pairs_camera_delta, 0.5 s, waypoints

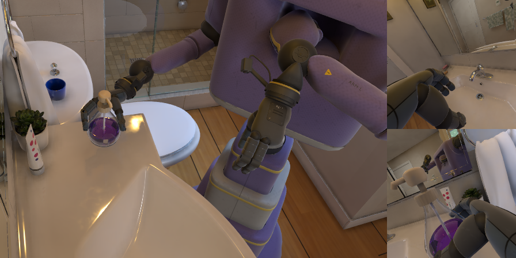R -241 -8 1013, 0 96 -29, -97 -7 -22, 80, tips 20 -12 104, 26 84 107, 7 84 107. L 95 45 732, -39 69 61, 13 -62 77, 48, tips 17 -12 106, 26 -76 107, 7 -76 107. Camera 858, 15 -68 -72

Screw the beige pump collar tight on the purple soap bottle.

R: position x=+127 y=+92 z=-65 rotation rx=+7.1 ry=-26.1 rz=-17.3 grip=-14 thumb thumb_x=-2 thumb_y=+32 thumb_z=+3 index index_x=+0 index_y=-32 index_z=-6 middle middle_x=+0 middle_y=-22 middle_z=-2 | L: position x=-2 y=+8 z=+20 rotation rx=+5.3 ry=-13.3 rz=-6.9 grip=+15 thumb thumb_x=+0 thumb_y=+11 thumb_z=+0 index index_x=+0 index_y=-4 index_z=+0 middle middle_x=+0 middle_y=-4 middle_z=+0
